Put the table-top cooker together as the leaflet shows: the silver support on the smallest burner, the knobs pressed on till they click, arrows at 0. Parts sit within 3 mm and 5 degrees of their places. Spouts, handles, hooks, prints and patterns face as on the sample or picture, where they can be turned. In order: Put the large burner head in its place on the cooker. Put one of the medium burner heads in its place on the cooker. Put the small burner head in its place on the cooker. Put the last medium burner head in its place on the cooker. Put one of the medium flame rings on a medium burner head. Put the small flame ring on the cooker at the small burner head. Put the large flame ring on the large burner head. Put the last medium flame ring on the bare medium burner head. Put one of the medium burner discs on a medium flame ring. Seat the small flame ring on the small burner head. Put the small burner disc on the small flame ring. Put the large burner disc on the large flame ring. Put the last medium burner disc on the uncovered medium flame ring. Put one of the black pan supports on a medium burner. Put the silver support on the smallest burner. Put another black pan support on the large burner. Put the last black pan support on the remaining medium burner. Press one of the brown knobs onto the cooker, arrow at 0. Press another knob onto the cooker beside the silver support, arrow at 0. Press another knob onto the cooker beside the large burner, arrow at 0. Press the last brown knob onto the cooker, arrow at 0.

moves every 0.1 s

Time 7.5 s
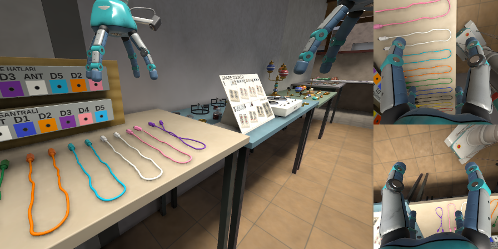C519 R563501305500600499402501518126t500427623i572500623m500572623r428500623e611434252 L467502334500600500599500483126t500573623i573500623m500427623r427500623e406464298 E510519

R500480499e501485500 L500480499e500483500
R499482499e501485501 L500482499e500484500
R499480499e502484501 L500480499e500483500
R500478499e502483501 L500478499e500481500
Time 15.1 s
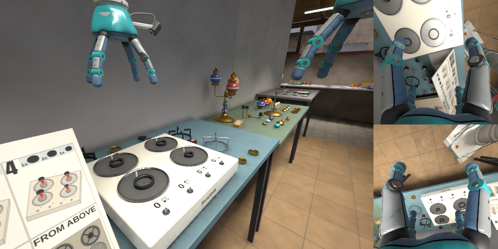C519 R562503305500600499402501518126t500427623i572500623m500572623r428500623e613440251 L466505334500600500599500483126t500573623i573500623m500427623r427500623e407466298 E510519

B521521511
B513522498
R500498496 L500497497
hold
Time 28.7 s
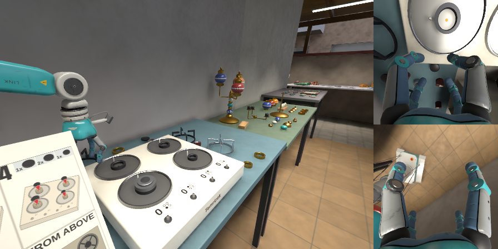C519 R603508260500600500577500436126t500427623i572500623m500572623r428500623e643451199 L425563348500600500599500512059t500537623i536500623m500464623r464500623e390493289 E510519

L456502473
L458503468500499500500
L460503466
L461503465500499500500
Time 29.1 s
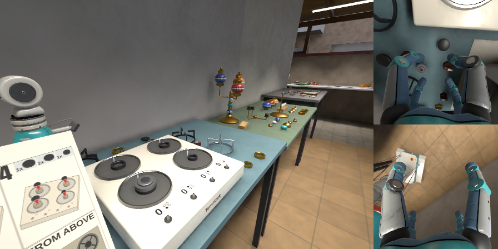C519 R603508260500600500577500436126t500427623i572500623m500572623r428500623e643451200 L406565334500600500599500513060t500537623i536500623m500464623r464500623e374489276 E510519

L460503465
L460503466500499500500
L460502466
L460503465499499500500
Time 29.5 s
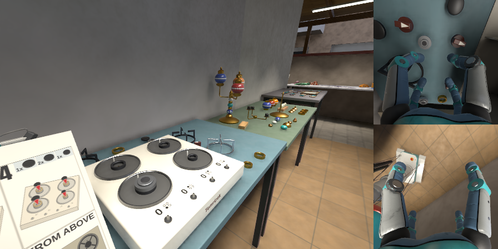C519 R603508260500600500577500436126t500427623i572500623m500572623r428500623e643451200 L389567319500600501599500514060t500537623i536500623m500464623r464500623e363482262 E510519

L460503466
L461503466500499500500
L460503466500499500500
L460503465500499500500
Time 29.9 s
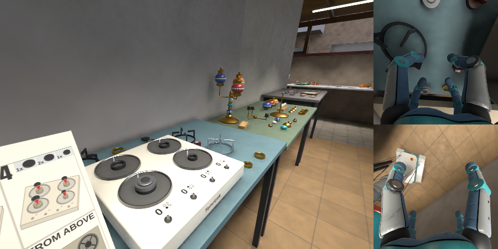C519 R603508260500600500577500436126t500427623i572500623m500572623r428500623e643451200 L371569304500600500599500516060t500537623i536500623m500464623r464500623e358473249 E510519

L460504465
L461506466500499500500
L461509467
L462511467500499500500
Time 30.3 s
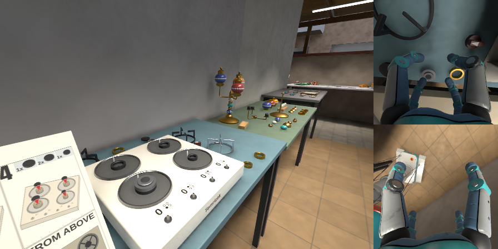C519 R603508260500600500577500436126t500427623i572500623m500572623r428500623e643451200 L354573289500600500599500517060t500537623i536500623m500464623r464500623e356466242 E510519

L466513471
L473513477
L485508487
hold
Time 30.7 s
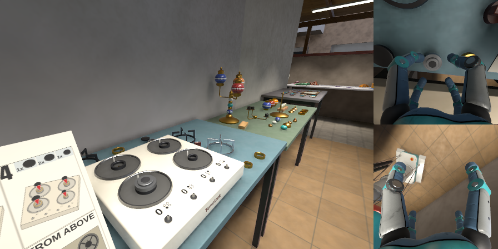C519 R603508260500600500577500436126t500427623i572500623m500572623r428500623e643451200 L344577281500600500599500517060t500537623i536500623m500464623r464500623e356466239 E510519

L500499499
hold
L499500500
L495506500
L492512499
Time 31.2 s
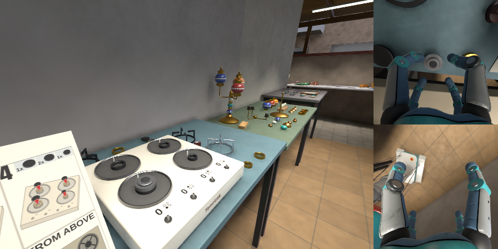C519 R603508260500600500577500436126t500427623i572500623m500572623r428500623e643451200 L343579281500600500599500517060t500537623i536500623m500464623r464500623e355467240 E510519

L494519499
L498522499t500499500i499500500m500501500r501500500
L500518499t500494499i491500498m500509498r509500498
L500511499t500498500i498500500m500502500r502500500e501509507
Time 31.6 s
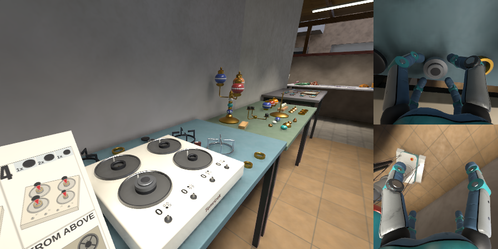C519 R603508260500600500577500436126t500427623i572500623m500572623r428500623e643451200 L342587281500600500599500517056t500535623i534500623m500466623r466500623e355475241 E510519

Lt500492498i490500497m500510497r511500497e501503505
L500500501t500501501i502500501m500498501r498500501
Lt500502501i503500501
Lt500498501i503500501m500501501r498500501
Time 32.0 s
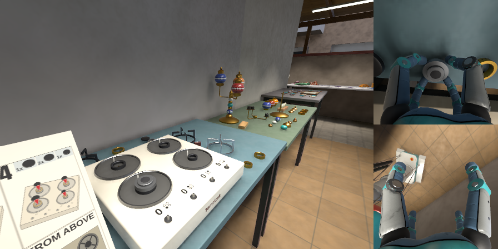C519 R603508260500600500577500436126t500427623i572500623m500572623r428500623e643451200 L342589281500600500599500517051t500533623i532500623m500468623r469500623e355475243 E510519

Lt500495500m500504500
Lt500494500m500505500
Lt500494500m500505500
Lt500493498i491500498m500509498r509500498
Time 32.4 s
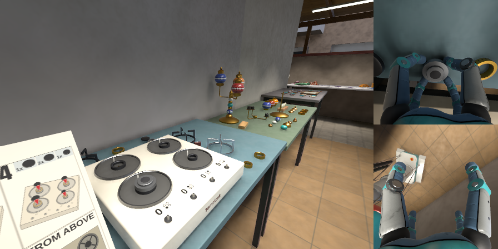C519 R603508260500600500577500436126t500427623i572500623m500572623r428500623e643451200 L342589281500600500599500517043t500528624i532500623m500471624r469500623e355475243 E510519

Lt500480490i471500488m500528486r529500487
Lt500469481i458500474m500542471r541500473
Lt500467477i458500469m500546464r542500469
Lt500468478i459500470m500545465r541500470
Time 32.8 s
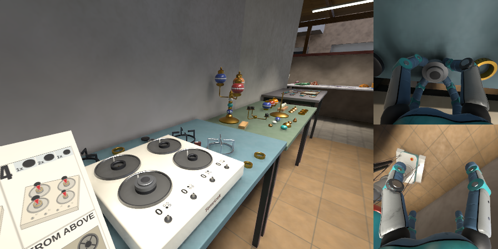C519 R603508260500600500577500436126t500427623i572500623m500572623r428500623e643451200 L342589281500600500599500517039t500525622i527500621m500472622r474500621e355475243 E510519

Lt500468479r541500471
Li459500471
hold
hold
L500482500
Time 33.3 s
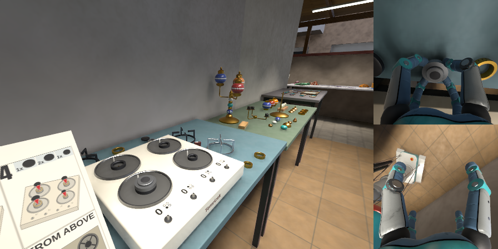C519 R603508260500600500577500436126t500427623i572500623m500572623r428500623e643451200 L342588281500600500599500517039t500525622i527500621m500472622r474500621e355475243 E510519

L502466502
L512460511
L524463520
L532472527499501500500
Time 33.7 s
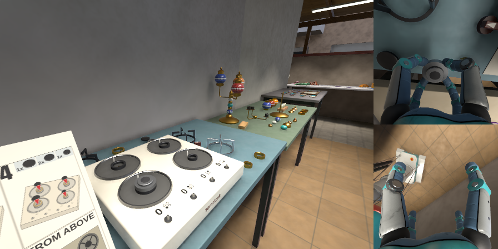C519 R603508260500600500577500436126t500427623i572500623m500572623r428500623e643451200 L349572287500600500599500517039t500525622i527500621m500472622r474500621e356465240 E510519

L537482531
L540489533500501500500
L540491534
L540493533500501500500
